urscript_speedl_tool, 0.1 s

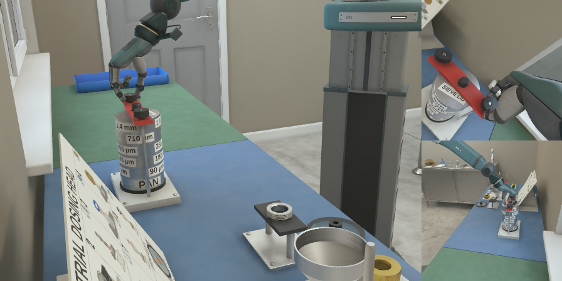R -209 267 1110, 0 100 0, -90 0 -43, 14, tips 7 26 124, 20 65 125, 6 45 77. Base. Camera 494, -1 33 94, 100 4 0

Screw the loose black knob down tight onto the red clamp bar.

speedl(in_tool([0.000, 0.000, 0.000, 0.00, 0.00, 0.00]), a=5)
rq_move(255)
set_thumb([0.010, 0.000, -0.001])
set_index([0.000, 0.000, 0.000])
set_middle([0.000, 0.000, 0.000])
set_base([0.000, 0.000, 0.00])
